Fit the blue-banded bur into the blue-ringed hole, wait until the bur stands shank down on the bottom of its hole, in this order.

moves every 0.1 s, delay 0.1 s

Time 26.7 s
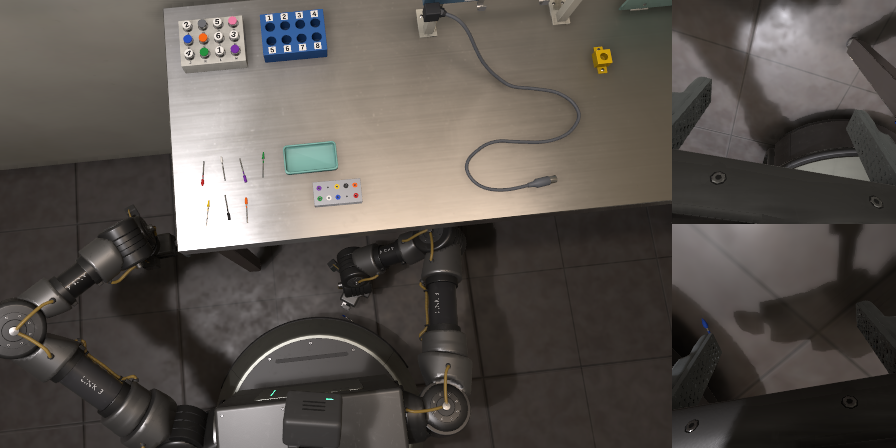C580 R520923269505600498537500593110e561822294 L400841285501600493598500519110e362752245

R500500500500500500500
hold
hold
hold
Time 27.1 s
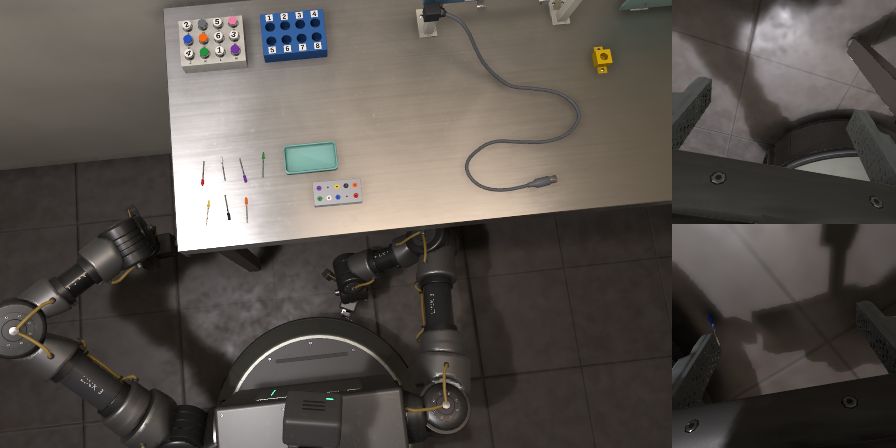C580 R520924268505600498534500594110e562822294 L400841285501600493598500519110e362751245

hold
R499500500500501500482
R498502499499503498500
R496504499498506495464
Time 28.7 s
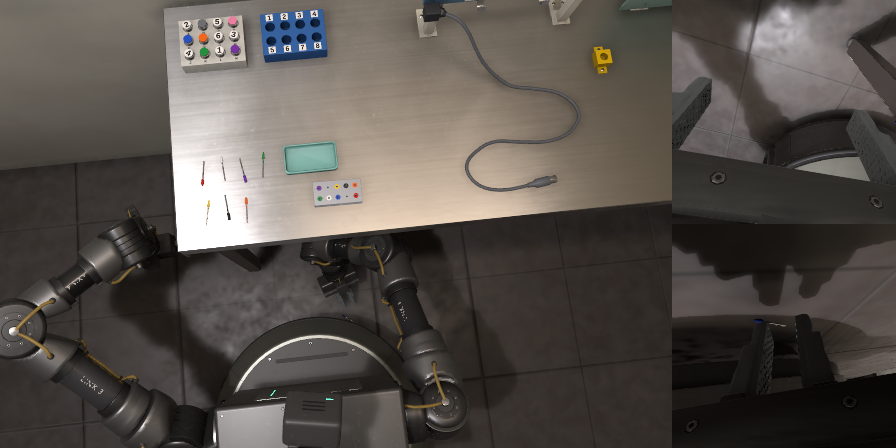C580 R515929259526570433593500536020e533834286 L400841285501600493598500519110e362752245

R497504491492510497500e492509493
R498503492e496502498
hold
R500501498
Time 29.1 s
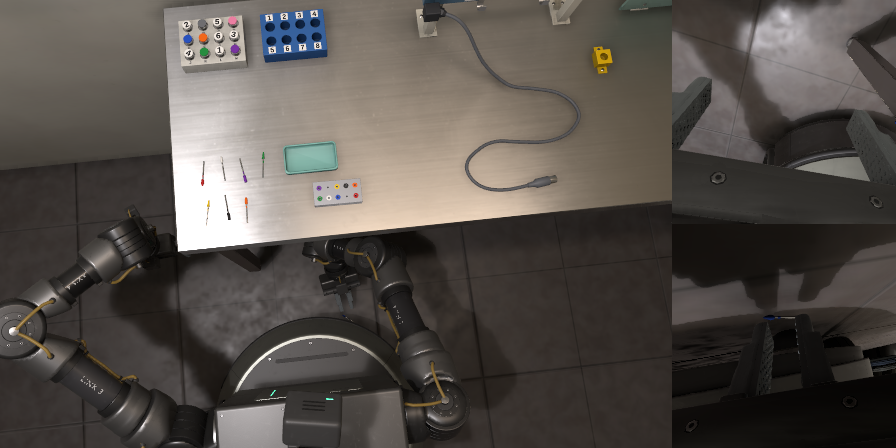C580 R514930256521564426596500528020e531836284 L400841285501600493598500519110e362751245

hold
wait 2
R499500499
R499501497
R498502495
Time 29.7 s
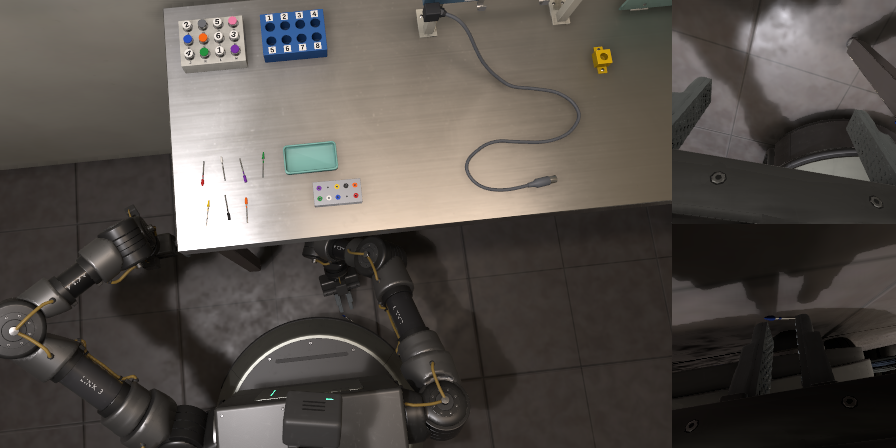C580 R514930256521564427596500528020e532836284 L400841285501600493598500519110e362751245

R498502495
R498502495
R498502495
R498502494
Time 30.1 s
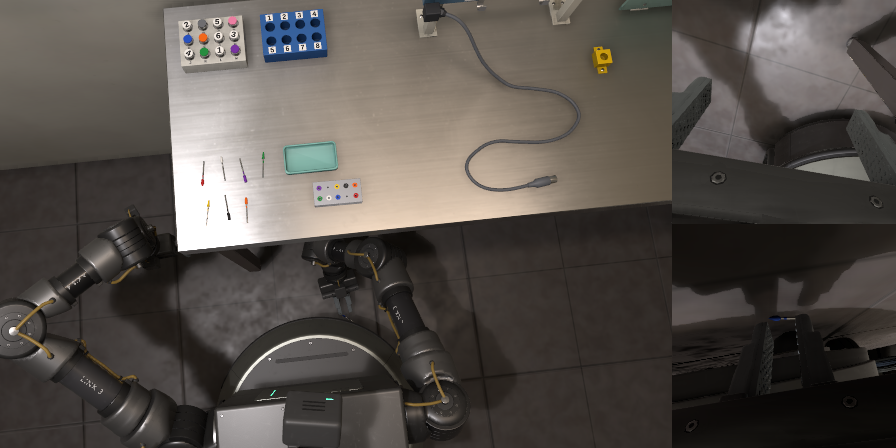C580 R513931254521564427596500528020e532837283 L400841285501600493598500519110e362751245

R498501495
R498501496
R499502498
hold
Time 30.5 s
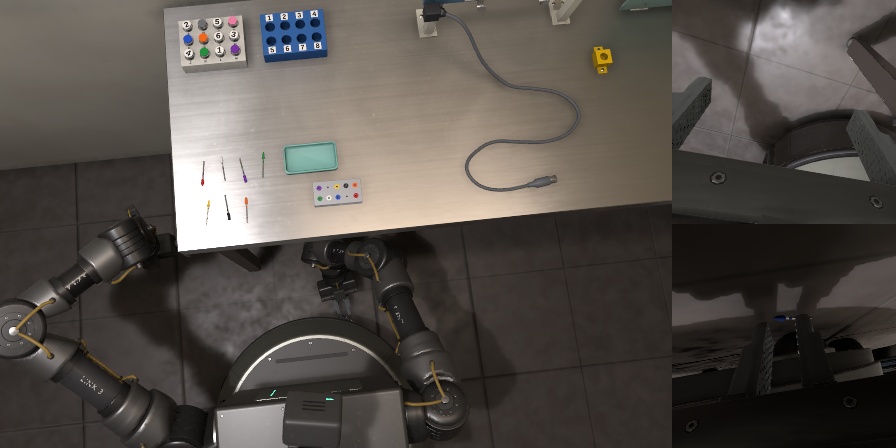C580 R512932252521564427596500528020e532838283 L400841285501600493598500519110e362751245

R500503500
hold
R500503500
R500502500
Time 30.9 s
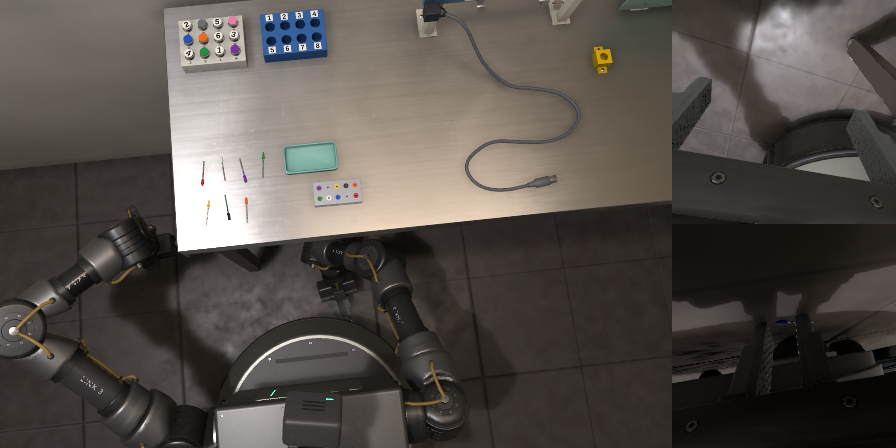C580 R512933252521564427596500528020e531839282 L400841285501600493598500519110e362751245

R500503500
R500500500
hold
hold
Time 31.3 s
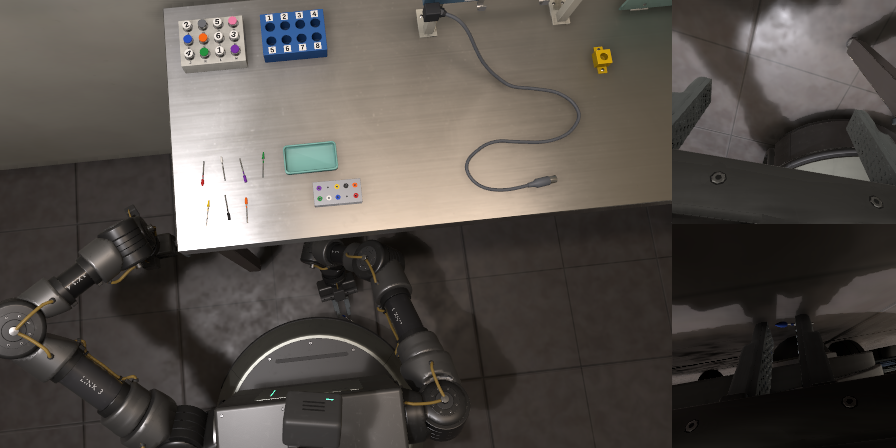C580 R512933252521564426596500528020e531839282 L400841285501600493598500519110e362751245

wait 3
R501500498
R502500497
R502500496
R502500496
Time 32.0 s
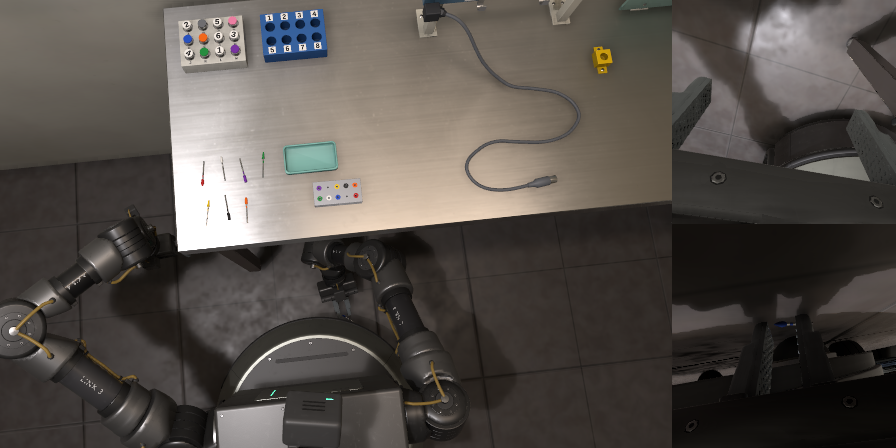C580 R513933251521564427596500528020e532839282 L400841285501600493598500519110e362751245

R502500497
R503500499
R504500503
R504500505
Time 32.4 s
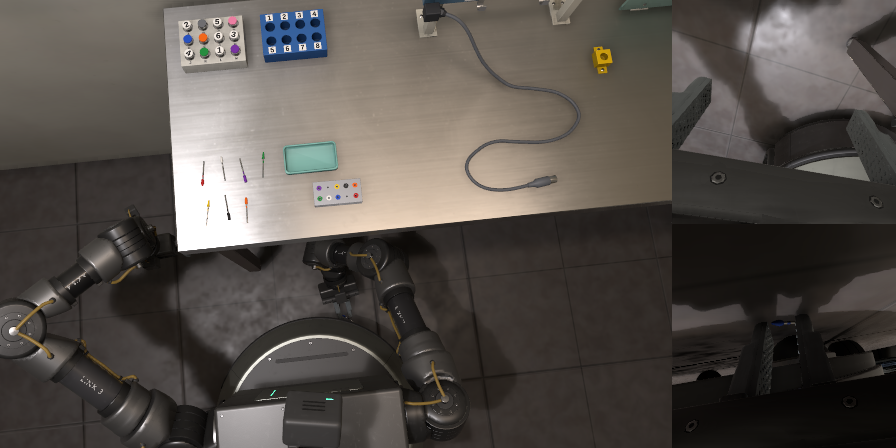C580 R513933251521564427596500528020e534839283 L400841285501600493598500519110e362751245

R504500506
R505500505
R505500504
R506500503
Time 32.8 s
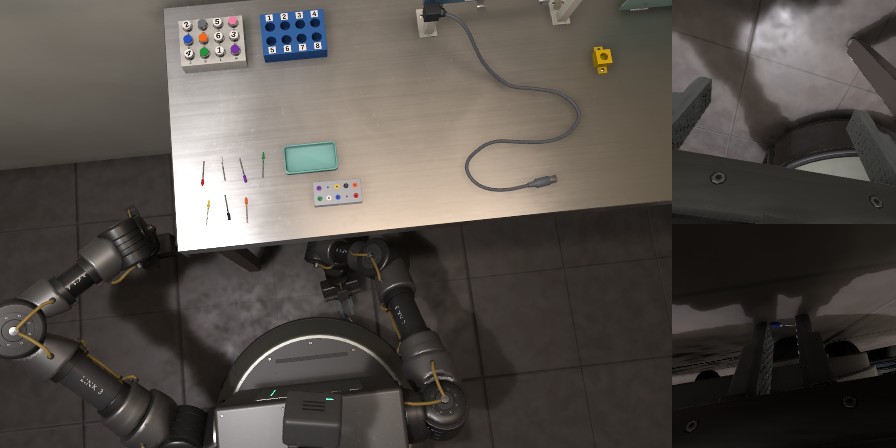C580 R515933253521564426596500528020e534839283 L400841285501600493598500519110e362751245

R506500503
R506500502
R506500501
R506500501
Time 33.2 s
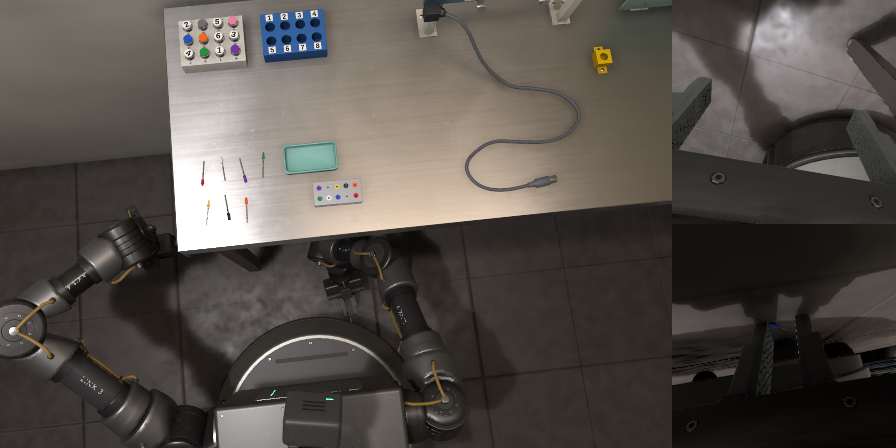C580 R517933254521564427596500528020e536839284 L400841285501600493598500519110e362751245

R506500501
R506500500
R504500500
hold
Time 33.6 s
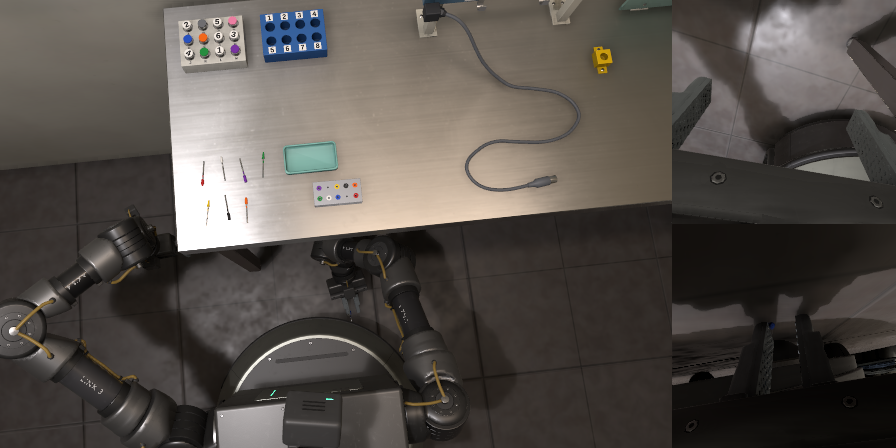C580 R520933254521564427596500528020e538838284 L400841285501600493598500519110e362751245

hold
hold
hold
R498499499500501500500
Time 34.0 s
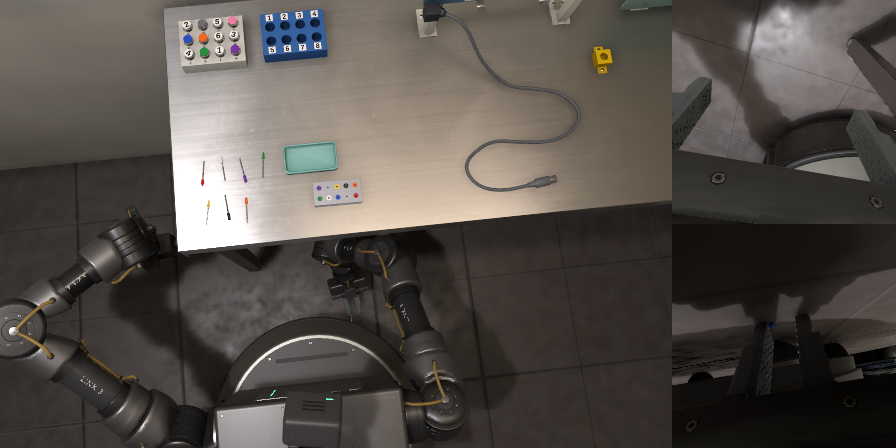C580 R520933254521564427596500528020e538838284 L400841285501600493598500519110e362751245

R497499499501504500500
R496499498502508501500
R497500497503511501500
R497499496503513501500
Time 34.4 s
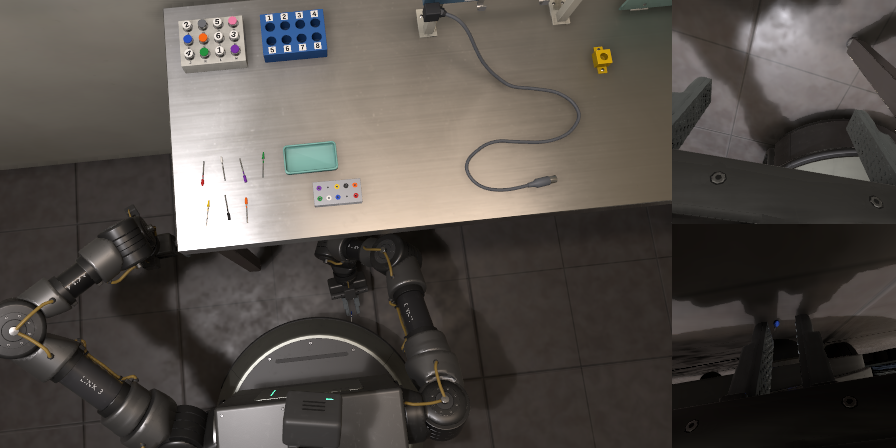C580 R519933253514566426598500519020e544839286 L400841285501600493598500519110e362751245

R498500496503513500500
R498500495502513500500
R498500495502513501500
R499500494502510501500
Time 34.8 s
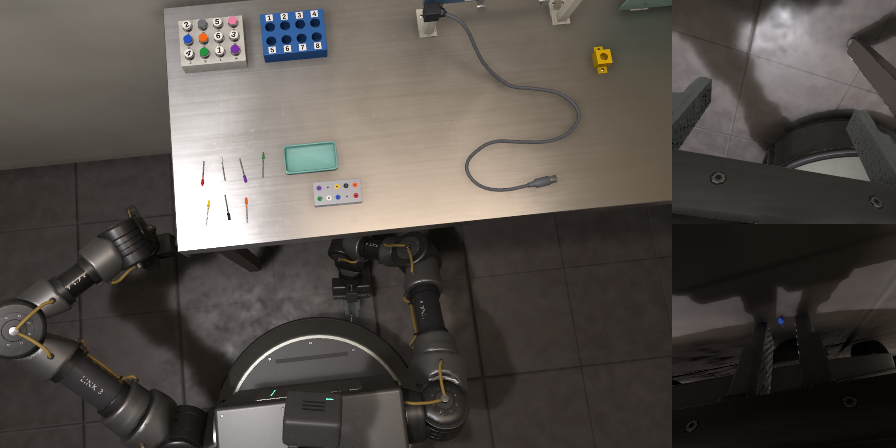C580 R518933251501569427600500502020e557840286 L400841285501600493598500519110e362751245

R500501493
R500501493500502500500
hold
R500500498
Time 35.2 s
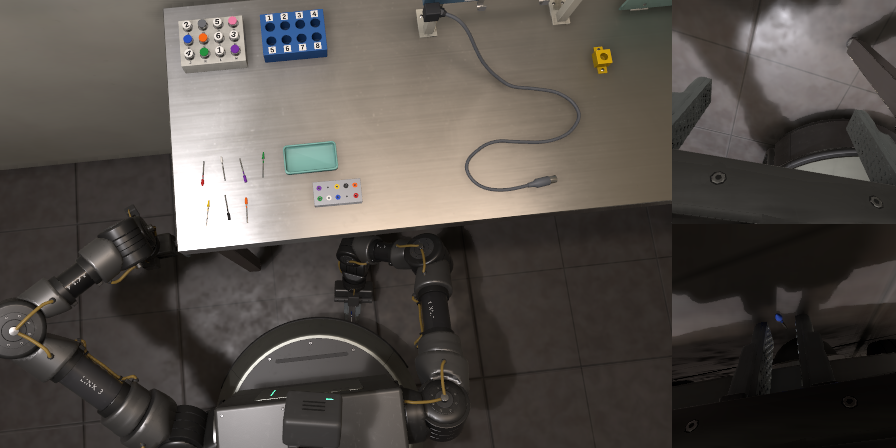C580 R518933249497569428600500497020e562841285 L400841285501600493598500519110e362751245

hold
hold
hold
R500500501500500500497
hold
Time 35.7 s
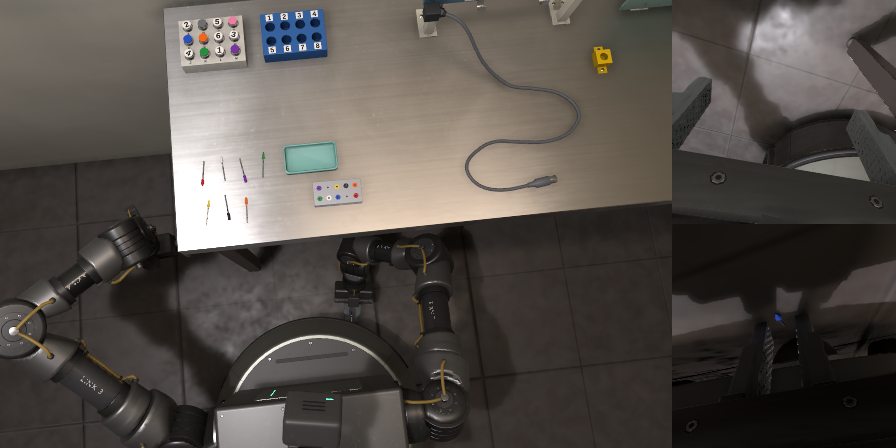C580 R518933249497569428600500496020e562841285 L400841285501600493598500519110e362751245

R500500500
R500500500500500500497
hold
R500500500500500500497
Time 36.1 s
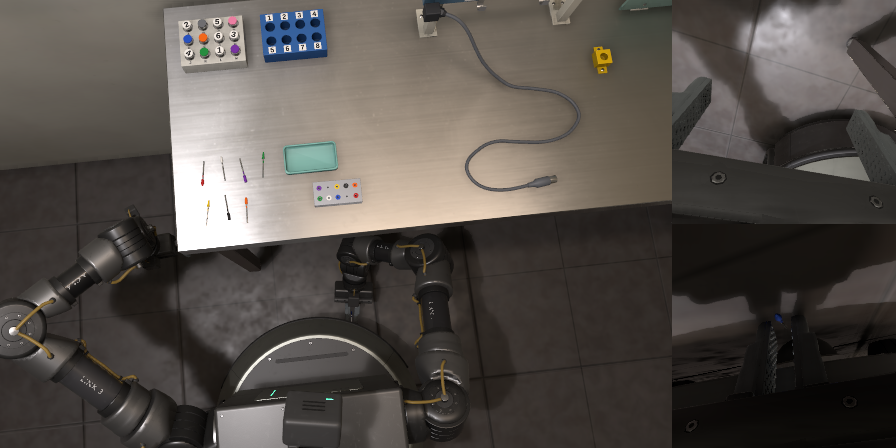C580 R518933249497569428600500496014e562841285 L400841285501600493598500519110e362751245

hold
R500500500500500500497
hold
R500500500500500500497
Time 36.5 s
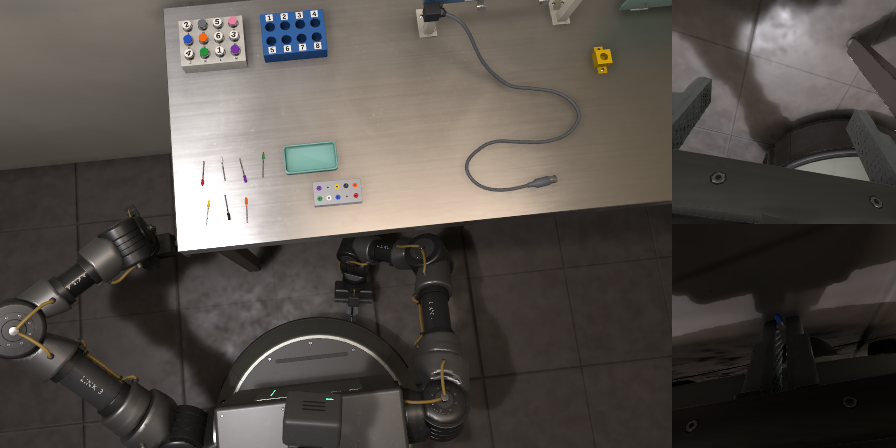C580 R518933249497569428600500496006e562841285 L400841285501600493598500519110e362751245

hold
hold
hold
hold
R500500504
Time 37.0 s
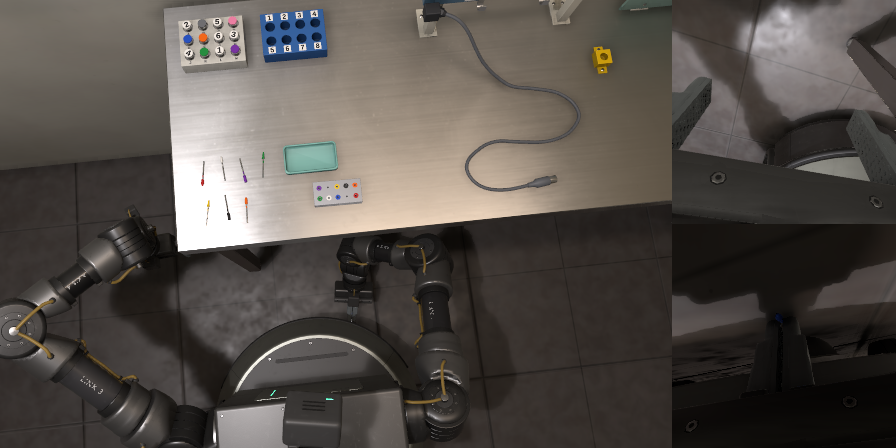C580 R518933249497569428600500496002e562841285 L400841285501600493598500519110e362751245

R501500508500499500500
R502500517501495500500
R504500523502490500500e473488507
R504500526502486500500e463486507
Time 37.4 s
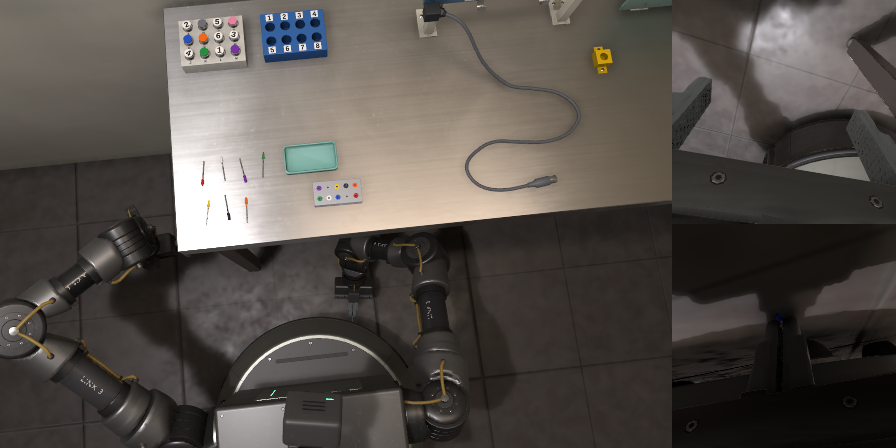C580 R519933255502570429600500503002e556839286 L400841285501600493598500519110e362751245

R505500525502482500500
R506500523503480500500
R507500523503479500500
R507500522503480501500
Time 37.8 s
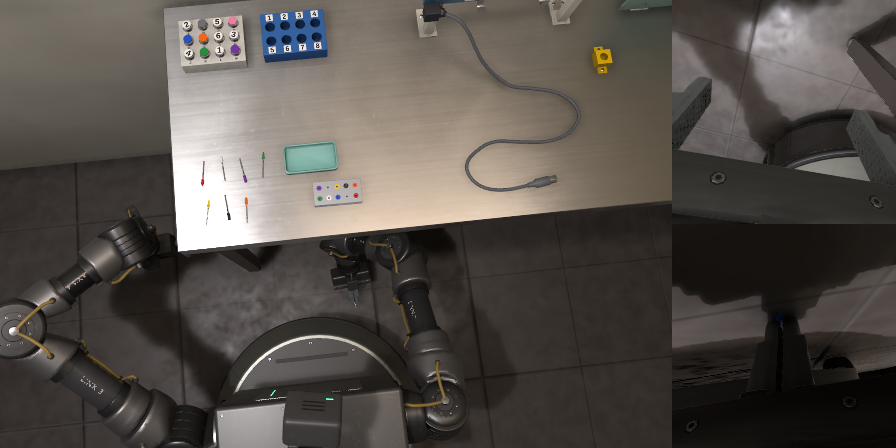C580 R521933264519572434596500528002e541835287 L400841285501600493598500519110e362752245

R507500522502481501500
R508500521502484501500
R507500519502487500500
R506500514
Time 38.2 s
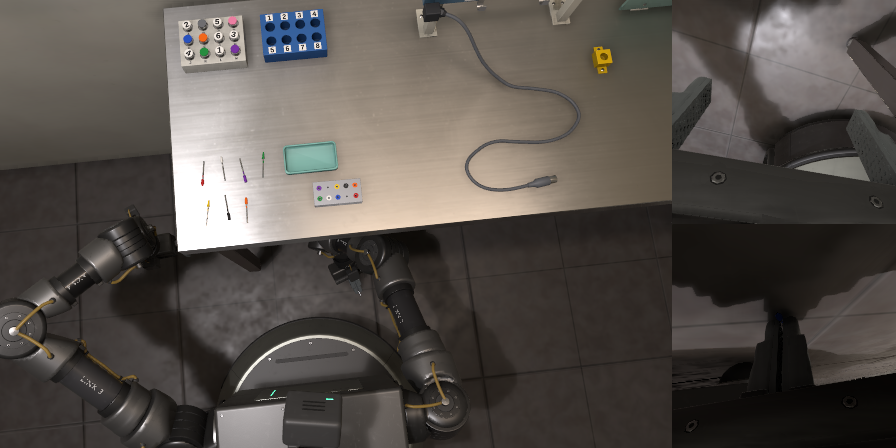C580 R524933272532574441588501548002e531833285 L400841285501600493598500519110e362752245

R504500509
hold
hold
hold
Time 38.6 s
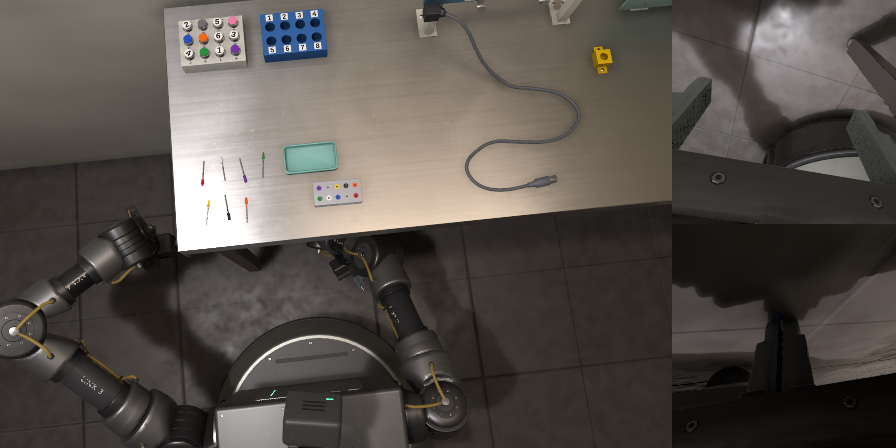C580 R525933275534574442586500550002e529833285 L400841285501600493598500519110e362752245

R501496499501500501500
R501491499503499502500
R503481499506499503500
R506474498509499505500
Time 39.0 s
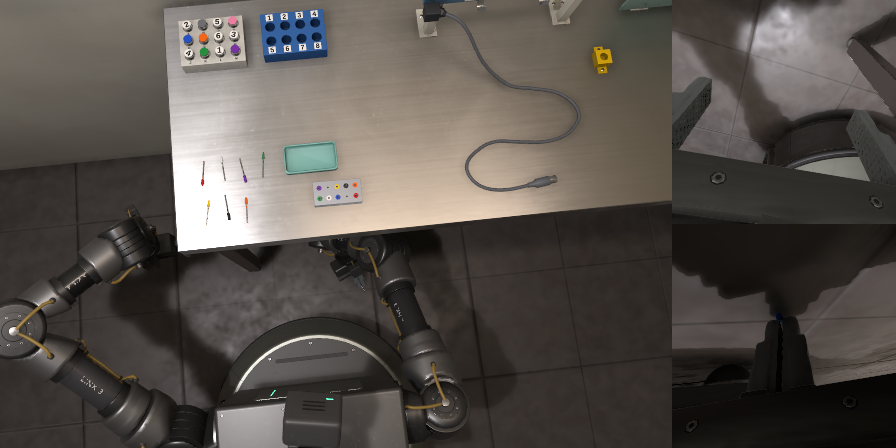C580 R525930274533577445586500551002e536828289 L400841285501600493598500519110e362752245

R514468497513499508500e562461524
R521468495515499510500
R529471493517500511500
R535477492517500511500e577478500
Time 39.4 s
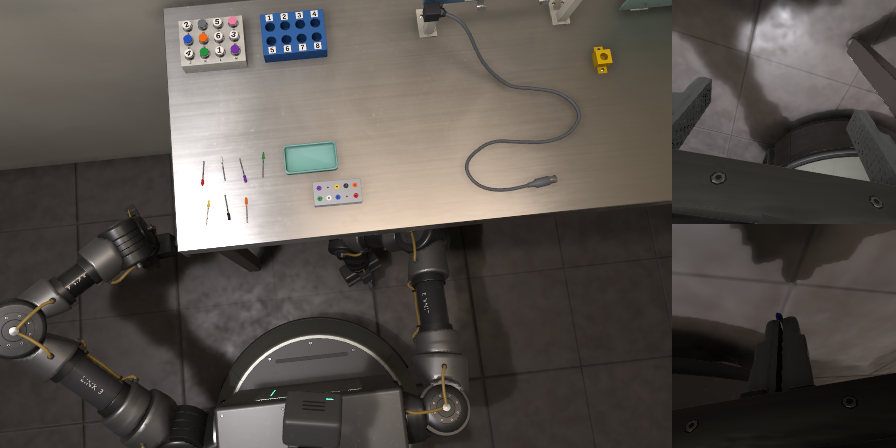C580 R533918273523590463585499552002e562814296 L400841285501600493598500519110e362752245

R538483491516500511500e577488491
R540486491516499511500e575492484
R541489490517499511500
R540490489517500511500
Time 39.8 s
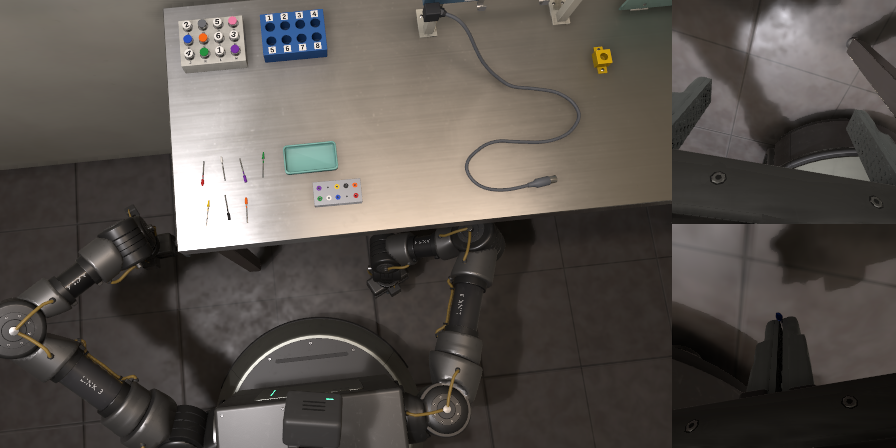C580 R548912269509598485585500553002e591810291 L400841285501600493598500519110e362751245

R540491488517500511500
R540491487517500510500
R536491487516501509500
R532492489514501509500
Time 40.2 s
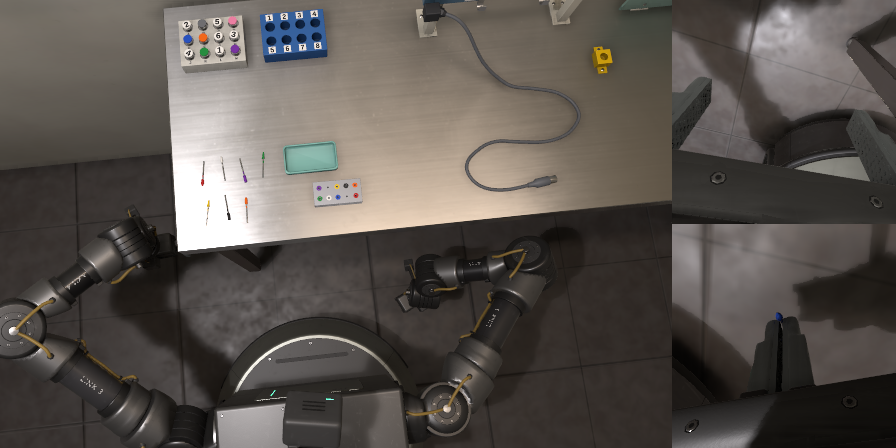C580 R563908264495600508585500552002e620809273 L400841285501600493598500519110e362751245

R522494492510500507500
R515496495507500504500
R507498498
hold
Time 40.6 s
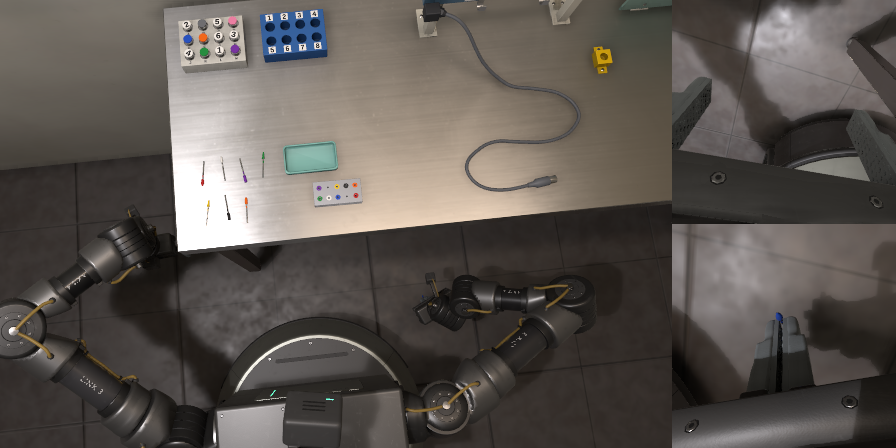C580 R570906262489598518586500552002e635809255 L400841285501600493598500519110e362751245

hold
hold
R500498500 L500498500
R500495500e500494501 L500495500e500496500
R500491500e499490501 L500491500e500491500
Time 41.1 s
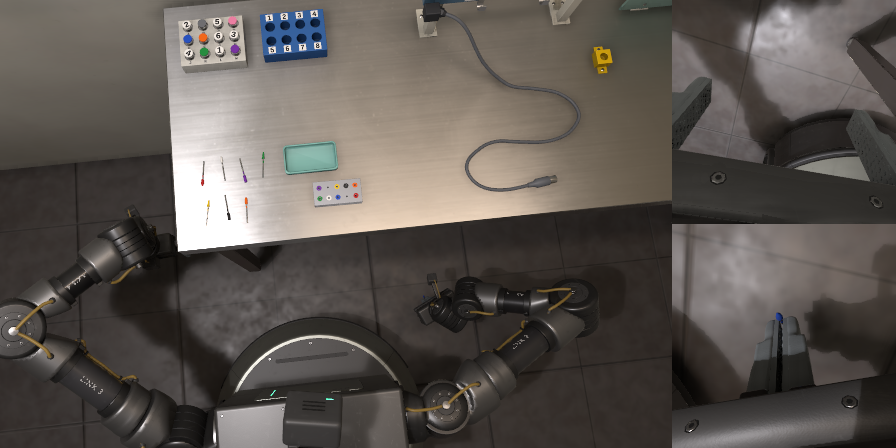C580 R570906262489598518586500552002e635808255 L400840285501600493598500519110e362751245

R500488500e499486501 L500488500e500487500
R500485500e500484501 L500485500e500484500
R500481500e500481500 L500481500e500481500
R500478500e500478500 L500478500e500478500
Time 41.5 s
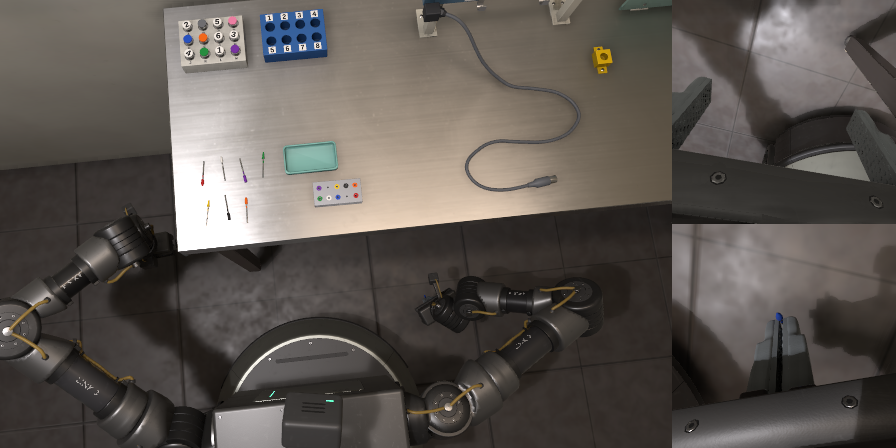C580 R570900262489598518586500552002e635802255 L400834285501600493598500519110e362745245

R500475500e500476500 L500475500e500476500
R500472500e500474501 L500472500e500474499
R500471500e500473501 L500471500e500474499
R500474500e500475501 L500474500e500475499
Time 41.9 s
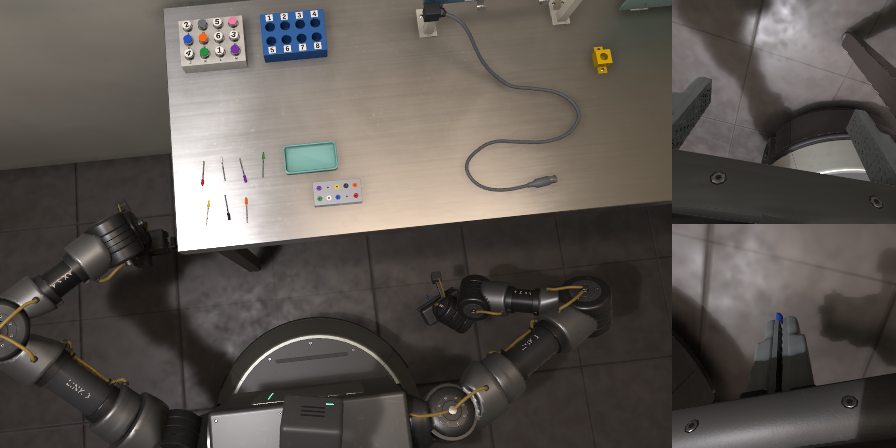C580 R570889262489598518585500552002e635792255 L400824285501600493598500519110e362735244

R500477500e500477500 L500477500e500477500
R500476500e500477500 L500476500e500477500
R500476500e500476500 L500476500e500476500
R500476500e500476500 L500476500e500476500
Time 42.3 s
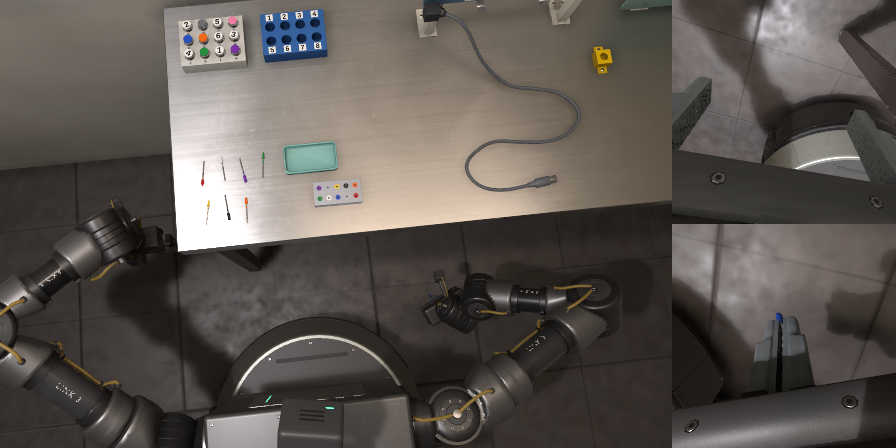C580 R570879262489598518586500552002e635782255 L400814285501600493598500519110e362725244

R500477500e500476500 L500476500e500476500
R500475500e500475500 L500475500e500476500
R500476500e500476500 L500476500e500476500
R500476500e500476500 L500477500e500476500
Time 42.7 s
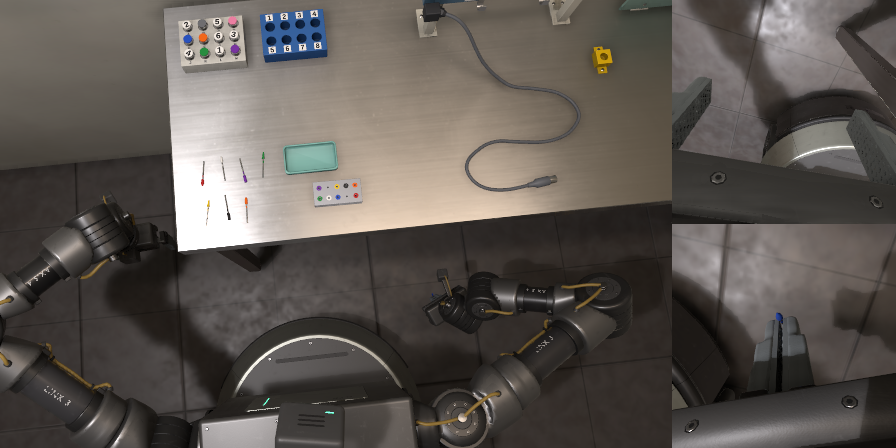C580 R570870262489598518586500552002e635773255 L400804286501600493598500519110e362716244

R500478500e500477500 L500478500e500477500
R500475500e500476500 L500476500e500476500
R500476500e500477500 L500476499e500477500
R500477500e500477500 L500476500e500477500
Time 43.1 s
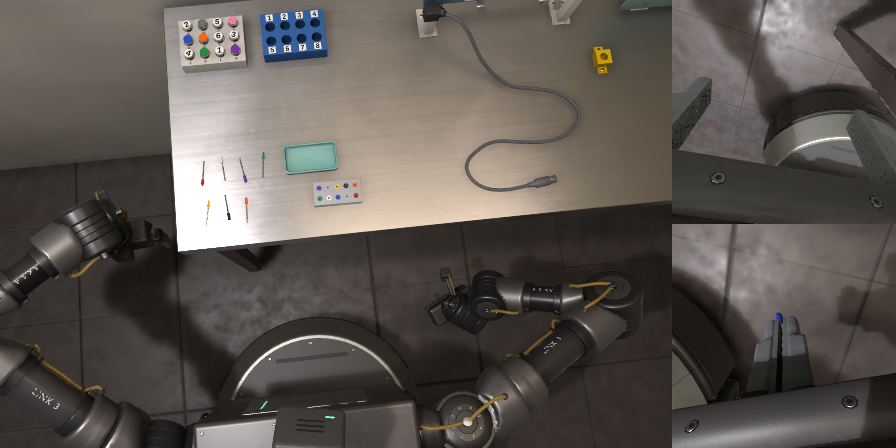C580 R570861262489598518586500552002e635764255 L400795285501600493598500519110e362707244

R500479500e500478500 L500478500e500478500
R500478500e500478500 L500478500e500478500
R500478500e500477500 L500478500e500477500
R500476500e500476500 L500476500e500476500
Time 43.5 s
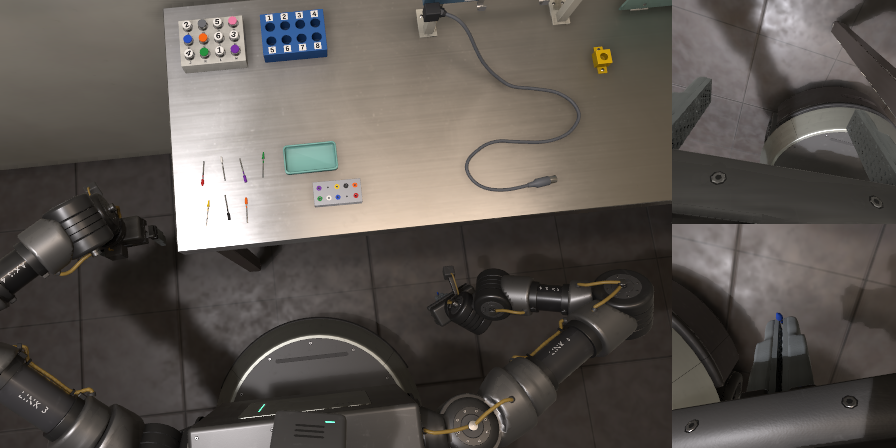C580 R570852262489598518586500552002e635755255 L400787285501600493598500519110e362698244

R500475500e500475500 L500475500e500475500
R500474500e500475500 L500474500e500475500
R500476500e500476500 L500476500e500476500
R500476500e500477500 L500477500e500477500
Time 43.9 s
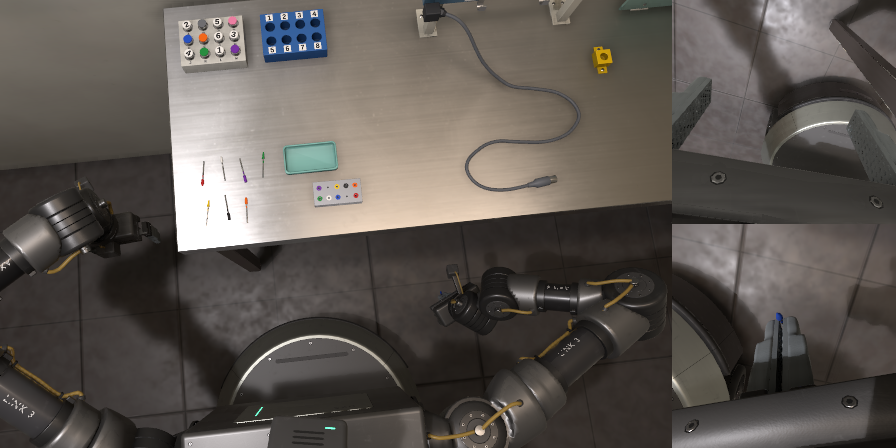C580 R570842262489598518586500552002e635745255 L400777286501600493598500519110e362688244

R500478500e500477500 L500478500e500477500
R500477500e500477500 L500477500e500477500
R500477500e500477500 L500477499e500477500
R500476500e500477500 L500477500e500477500
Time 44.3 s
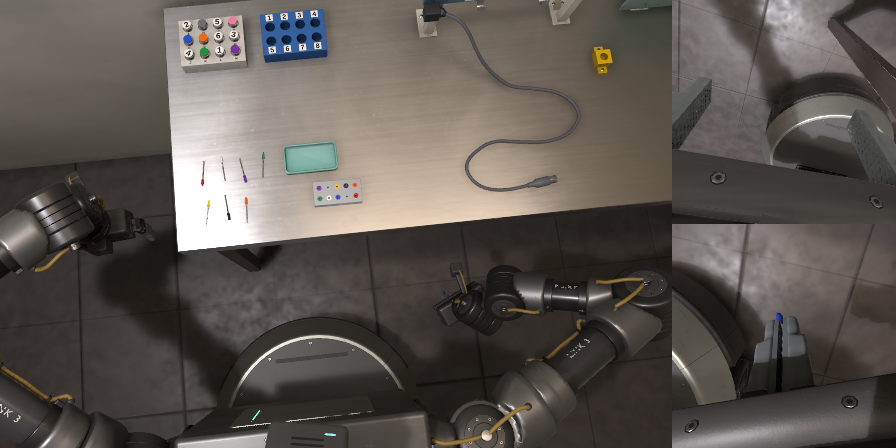C580 R570833262489598518586500552002e635736255 L400768285501600493598500519110e362679244

R500478500e500478500 L500477500e500478500
R500478500e500478500 L500478500e500478500
R500477500e500477500 L500477500e500477500
R500477500e500477500 L500478500e500477500
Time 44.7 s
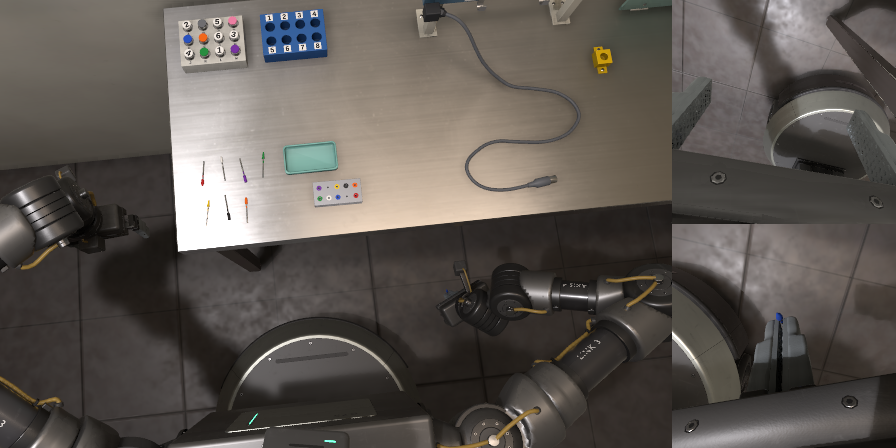C580 R570824262489598518586500552002e635727255 L400759285501600493598500519110e362670244

R500477500e500477500 L500477500e500477500
R500477500e500477500 L500477500e500477500
R500477500e500477500 L500477500e500477500
R500478500e500478500 L500477500e500478500
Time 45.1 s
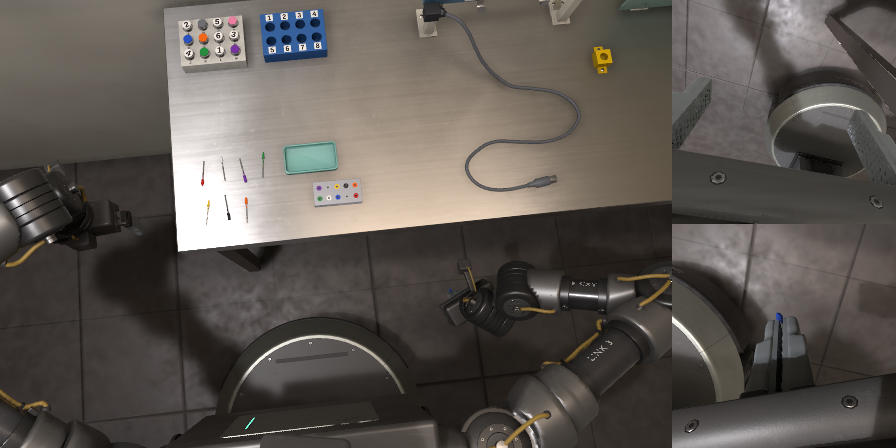C580 R570815262489598518586500552002e635718255 L400750286501600493598500519110e362661244

R500479500e500479500 L500479500e500478500
R500482500e500480500 L500482500e500480501
R500486500e500483500 L500486499e499483502
R500489500e500487499 L500489500e499487501
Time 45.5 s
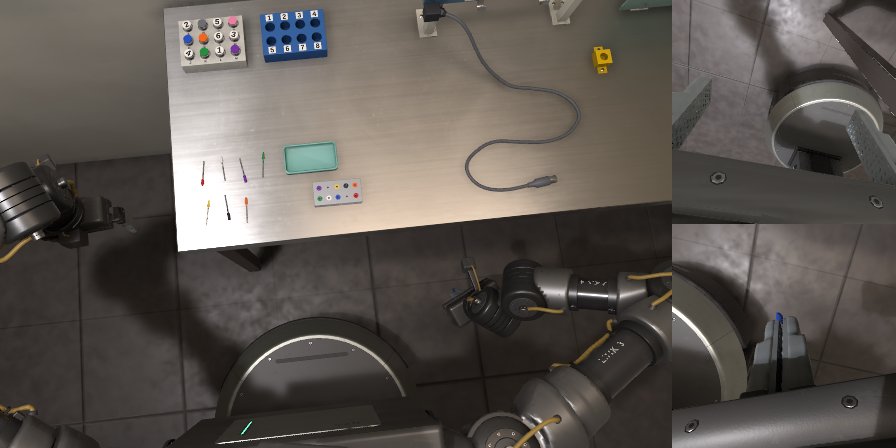C580 R570808262489598518586500552002e635711255 L400743285501600493598500519110e362654245

R499492500e500492500 L500492500e500492500
hold
hold
hold
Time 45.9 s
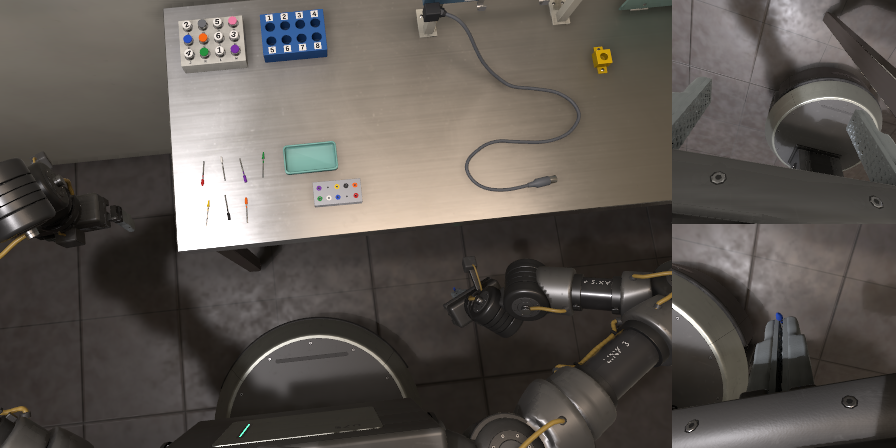C580 R570807262489598518586500552002e635709255 L400741285501600493598500519110e362652245

R500498500 L500498500
R500495500e500495499 L500495500e500495500
R500490500e500490499 L500490500e500490500
R500485500e500485499 L500485500e500485500
R500481500e500480500 L500481500e500481500
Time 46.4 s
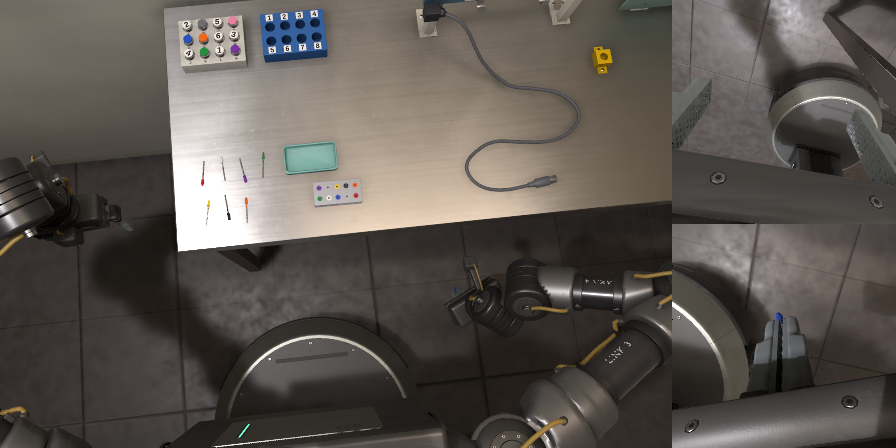C580 R570804262489598518586500552002e635705255 L400738286501600493598500519110e362648245

R500476500e500476500 L500476500e500476500
R500471500e500472500 L500471500e500473499
R500468499e501471500 L500469499e501472498
R500472500e500473501 L500472500e500474498
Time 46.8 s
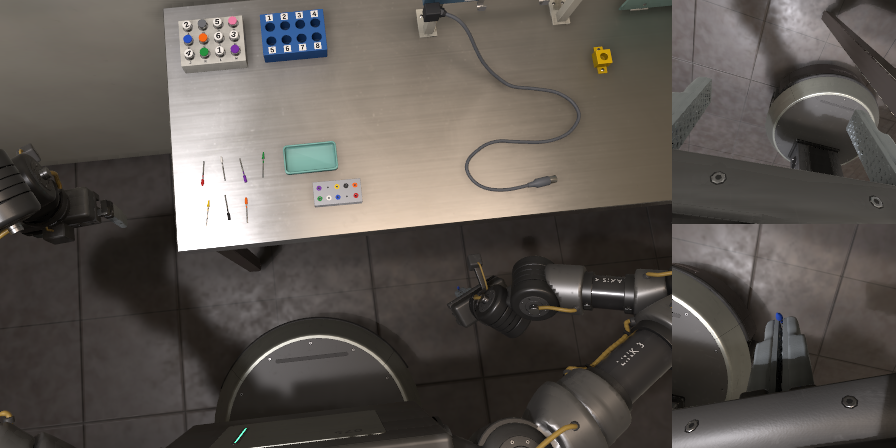C580 R570794262489598518585500552002e635695255 L400729286501600493598500519110e362638244

R500476500e500476501 L500475500e500476499
R500477500e500477500 L500476500e500477500
R500476500e500477500 L500476500e500477500
R500477500e500477500 L500477500e500477500
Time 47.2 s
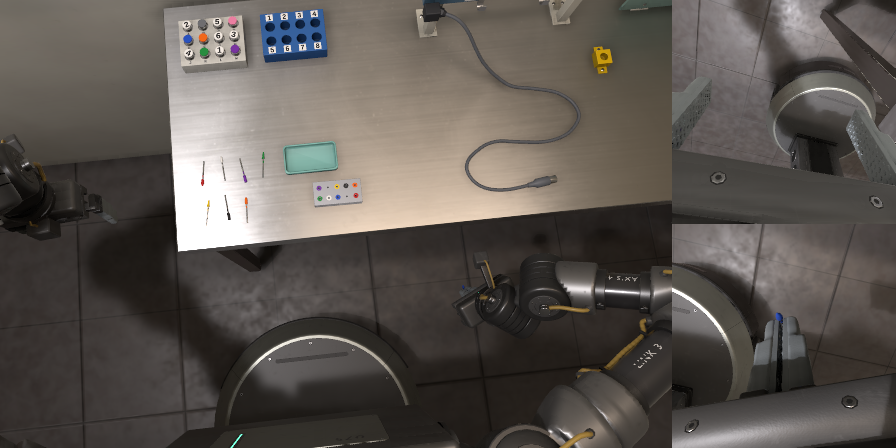C580 R570784262489598518586500552002e635686255 L400718286501600493598500519110e362629244

R500477500e500476500 L500477500e500477500
R500476500e500476500 L500476500e500476500
R500477500e500476500 L500477500e500476500
R500477500e500477500 L500477499e500476500
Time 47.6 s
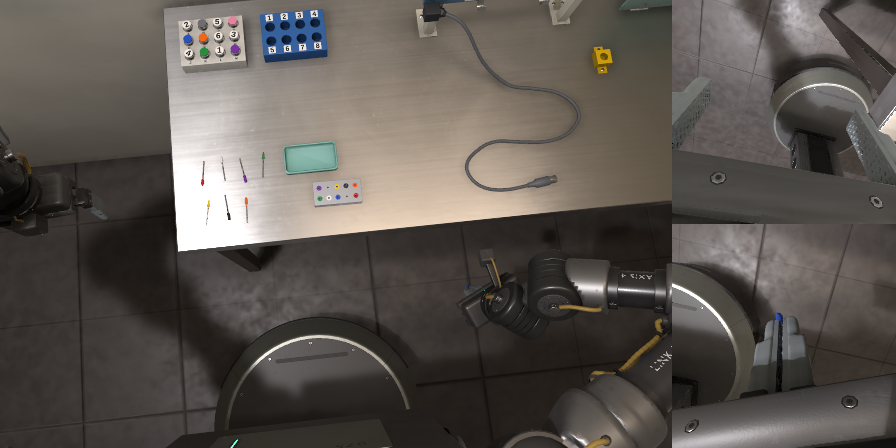C580 R570775262489598518586500552002e635677256 L400709286501600493598500519110e362620244

R500476500e500476500 L500477499e500476500
R500474500e500475500 L500474500e500475500
R500475500e500475500 L500475500e500476500
R500476500e500476500 L500476500e500476500
